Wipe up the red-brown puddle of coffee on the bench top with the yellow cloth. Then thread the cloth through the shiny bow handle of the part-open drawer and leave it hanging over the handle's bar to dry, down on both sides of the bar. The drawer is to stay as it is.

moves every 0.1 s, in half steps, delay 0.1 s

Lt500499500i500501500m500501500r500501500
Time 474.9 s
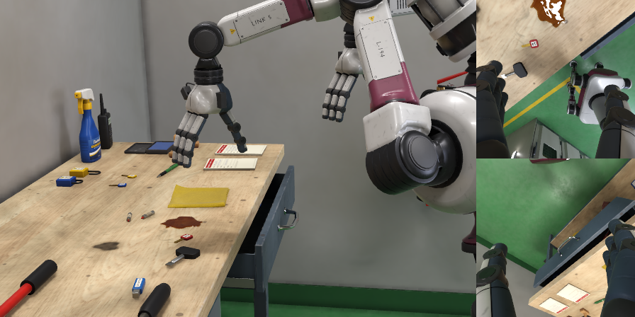C516 R567583636500600500417500444126t500425645i523574647m500574647r477574647e644525657 L484594589500600500583500556126t500576645i523426647m500426647r477426647e561516584

L497506517t500491500i500509500m500509500r500509500
L493514543t500488500i500512500m500512500r500512500
L492516545t500489500i500511500m500511500r500511500
L495508524t500491500i500511500m500511500r500511500
Lt500493500i500511500m500511500r500511500
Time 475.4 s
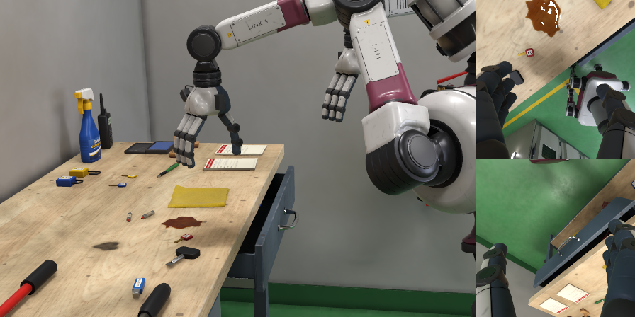C516 R567584637500600500417500444126t500425645i523574647m500574647r477574647e644525657 L482596596500600500583500556107t500564645i523439647m500439647r477439647e559519586

Lt500494500i500511500m500511500r500511500
Lt500494500i500511500m500511500r500511500
Lt500493499i500511500m500511500r500511500
L502504504499502498500t500492499i500511500m500511500r500511500
L504512509496506495500t500491500i500511500m500511500r500511500
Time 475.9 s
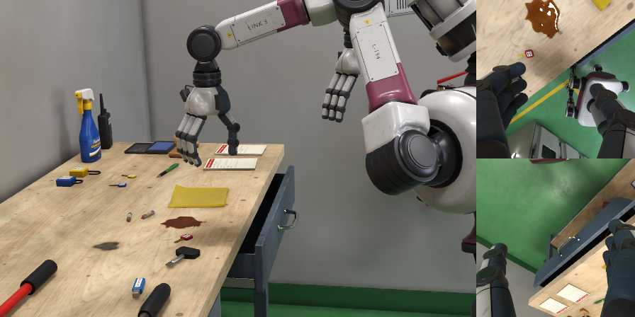C516 R567584637500600500417500444126t500425645i523574647m500574647r477574647e644525657 L482596596500600500583500556084t500556646i523454647m500454647r477454647e559519587

L507524516490512493500t500490500i500512500m500512500r500512500e485508507
L511536524486516489500t500490500i500512500m500512500r500512500e478508505
L517544532483522486500t500490500i500505500m500505500r500505500e470512507
L521550541480528485500t500491500i500505500m500505500r500505500e463518510
L524558548479534483500t500488500e457524513
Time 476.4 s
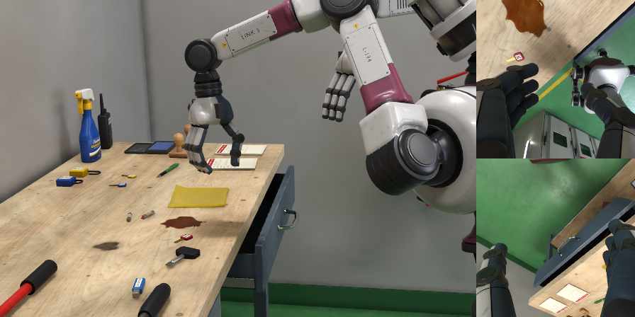C516 R567583636500600500417500444126t500425645i523574647m500574647r477574647e644525657 L486605602508599487590498543054t500542645i523470647m500470647r477470647e554521588

L527560556479538483500t500496500i500501500m500501500r500501500e454528514
L530560561481540482500t500492499i500505499m500505499r500505499e448530510
L531558569484542485500t500495500i500501500m500501500r500501500e446534511
L528554577490544487500t500494498i500503499m500503499r500503499e445538509
L527548584495544489500t500488497i500505499m500505499r500505499e443544510
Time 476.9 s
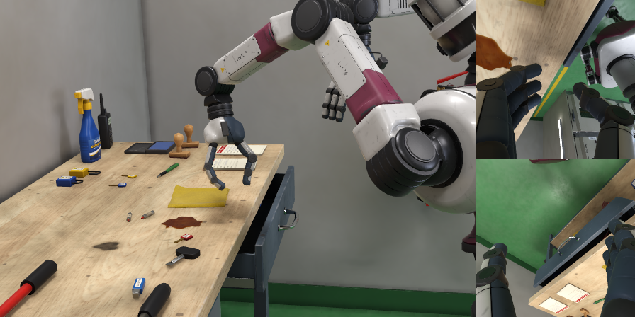C516 R567583636500600500417500444126t500425645i523574647m500574647r477574647e644525657 L493619616514594467599490513041t500532645i523474647m500474647r477474647e542529592

L523538590501540493500t500498500i500498500m500498500r500498500e445544505
L520526592507534497500t500501501e444544501
L511514594513528501500e446546498
L502504591519522503500e448546497
L490490586524514505500e450544492
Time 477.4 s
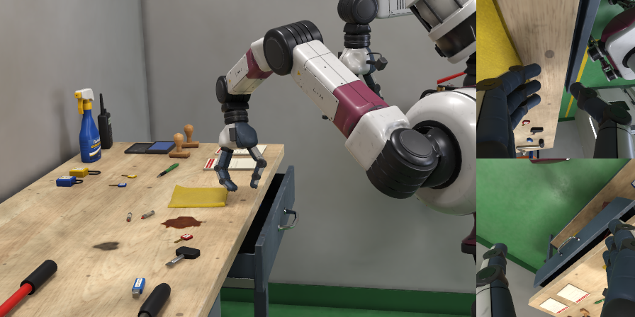C516 R567583637500600500417500444126t500425645i523574647m500574647r477574647e644526657 L498627642505594466596486476038t500528645i523472647m500472647r477472647e527542595

L478484573524506505500e452548491
L462480567525500506500e457544487
L451476553525494506500e458542488
L445470538524488505500e465536485
L442472522521484504500e466534482
